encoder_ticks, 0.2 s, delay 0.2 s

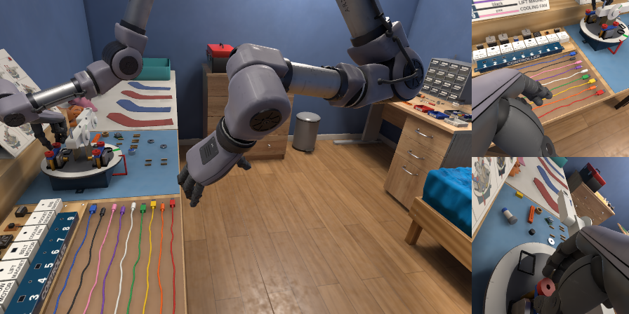R joints 15 8 60 -17 -110 134, 352 -423 141, -13 3 -99, -77 -63 8, 26, tips 16 26 124, 22 67 124, 5 67 125, -12 43 56, -28 40 51. L joints -35 26 138 51 -86 0, 180 211 269, -53 -26 -81, -77 55 32, 96, tips 15 12 123, 26 -105 124, 5 -106 125, -16 -106 122, -40 -102 103. Torso joints 772. Base. Camera 493 598 568, -60 -65 -46, -75 66 5
2217,2137,2732,1854,802,3570,26,16,26,124,22,67,124,5,67,125,-12,43,56,-28,40,51,1655,2340,3615,2631,1070,2048,96,15,12,123,26,-105,124,5,-106,125,-16,-106,122,-40,-102,103,772,0,0,2048

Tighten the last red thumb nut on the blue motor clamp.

2090,2114,2895,1718,952,3278,29,16,25,124,22,68,125,5,69,126,-12,41,62,-28,37,58,1655,2339,3615,2631,1070,2048,96,15,12,123,26,-105,124,5,-106,125,-16,-106,122,-40,-102,103,772,0,0,2048
